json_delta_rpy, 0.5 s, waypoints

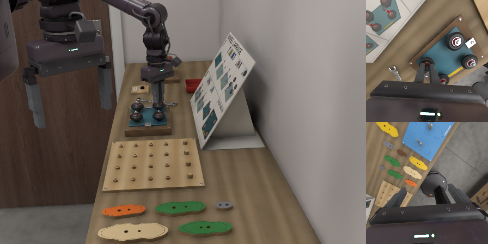R 373 -260 312, 0 0 -100, -74 -68 0, 110. L 433 470 65, 0 0 -100, -66 -75 0, 13. Base. Camera 589 -913 571, -5 92 -39, 100 4 -2

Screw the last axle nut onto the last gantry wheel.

{"right": {"position": {"x": 0.2, "y": 0.0, "z": 0.1}, "rotation": {"roll": 0.1, "pitch": 0.0, "yaw": 0.0}}, "left": {"position": {"x": 0.1, "y": -0.2, "z": -0.1}, "rotation": {"roll": -0.1, "pitch": 0.0, "yaw": -32.8}, "grip": 0.17}, "base": {"forward": -0.2, "left": 0.1, "turn_left": 0.0}}
